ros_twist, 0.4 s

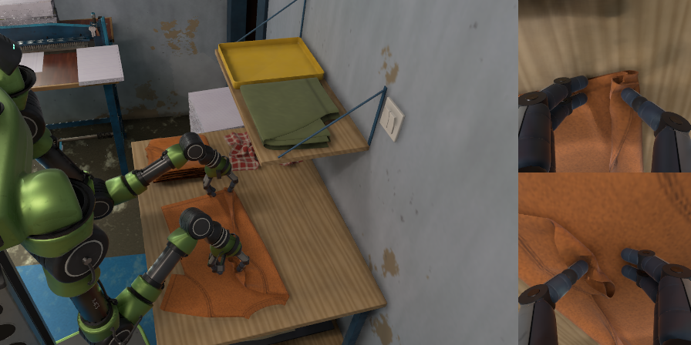R 482 -158 871, 11 -2 -99, -82 56 -10, 40, tips 0 -29 146, 12 28 147, -12 28 147. L 618 145 865, 11 -2 -99, 91 -41 11, 40, tips 0 29 146, 12 -28 146, -12 -28 146. Base. Camera 78 -849 2057, 41 59 -70, 85 -52 6

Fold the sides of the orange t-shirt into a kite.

right_twist: {linear: {x: -0.028, y: 0.004, z: 0.000}, angular: {x: 0.00, y: 0.00, z: 0.00}}
right_gripper: {position: 0.040}
right_thumb: {thumb_x: 0.000, thumb_y: 0.000, thumb_z: 0.000}
right_index: {index_x: 0.000, index_y: 0.000, index_z: 0.000}
right_middle: {middle_x: 0.000, middle_y: 0.000, middle_z: 0.000}
left_twist: {linear: {x: -0.029, y: 0.004, z: 0.000}, angular: {x: 0.00, y: 0.00, z: 0.00}}
left_gripper: {position: 0.041}
left_thumb: {thumb_x: 0.000, thumb_y: 0.000, thumb_z: 0.000}
left_index: {index_x: 0.000, index_y: 0.000, index_z: 0.000}
left_middle: {middle_x: 0.000, middle_y: 0.000, middle_z: 0.000}
cmd_vel: {linear: {x: 0.000, y: 0.000}, angular: {z: 0.000}}
